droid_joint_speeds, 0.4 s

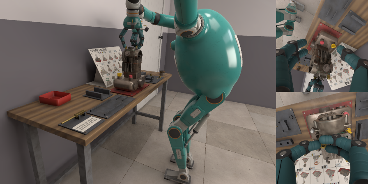R joints 119 28 -70 94 99 -95 12, 406 79 976, 0 -1 -100, 15 99 -1, 2, tips 0 -10 129, 12 3 128, -12 14 131. L joints 93 125 -61 136 123 -72 -121, 326 325 1003, 11 -24 -97, 91 42 0, 63, tips 0 41 145, 12 -39 147, -12 -39 147. Torso joints 418. Base. Camera -89 1158 1063, 38 -86 -33, -91 -42 4

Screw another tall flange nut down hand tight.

[0.12, 0.02, -0.16, -0.03, 0.10, 0.15, 2.19, 1.00, 0.000, 0.000, 0.000, 0.000, 0.000, 0.000, 0.000, 0.000, 0.000, 0.00, 0.00, 0.00, 0.00, 0.00, 0.00, 0.00, 0.50, 0.000, 0.000, 0.000, 0.000, 0.000, 0.000, 0.000, 0.000, 0.000, 0.000, 0.000, 0.000, 0.000]
